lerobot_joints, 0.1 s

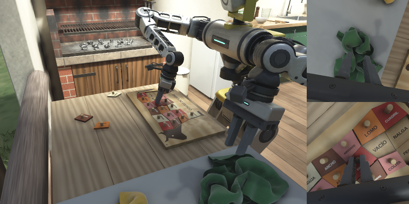R joints 103 24 -120 133 -112 78 133, 327 -105 35, 29 -15 -94, -36 -93 3, 11. L joints 129 103 -108 128 -93 99 33, 314 420 173, 25 4 -97, 15 -99 0, 25. Torso joints 394. Base. Camera 613 746 498, -26 -84 -47, -95 30 0
{"right_j1.pos": 103.2, "right_j2.pos": 23.7, "right_j3.pos": -119.8, "right_j4.pos": 132.5, "right_j5.pos": -111.7, "right_j6.pos": 78.0, "right_j7.pos": 132.9, "right_grip.pos": 10, "left_j1.pos": 128.6, "left_j2.pos": 103.3, "left_j3.pos": -107.9, "left_j4.pos": 127.9, "left_j5.pos": -92.8, "left_j6.pos": 98.9, "left_j7.pos": 33.4, "left_grip.pos": 22, "t1.pos": 393.6, "forward.pos": 0.0, "left.pos": 0.0, "turn_left.pos": 0.0}

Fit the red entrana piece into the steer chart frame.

{"right_j1.pos": 102.6, "right_j2.pos": 23.1, "right_j3.pos": -120.7, "right_j4.pos": 134.5, "right_j5.pos": -116.0, "right_j6.pos": 79.0, "right_j7.pos": 137.0, "right_grip.pos": 7, "left_j1.pos": 128.6, "left_j2.pos": 103.2, "left_j3.pos": -107.9, "left_j4.pos": 127.9, "left_j5.pos": -92.8, "left_j6.pos": 98.9, "left_j7.pos": 33.4, "left_grip.pos": 22, "t1.pos": 393.6, "forward.pos": 0.0, "left.pos": 0.0, "turn_left.pos": 0.0}
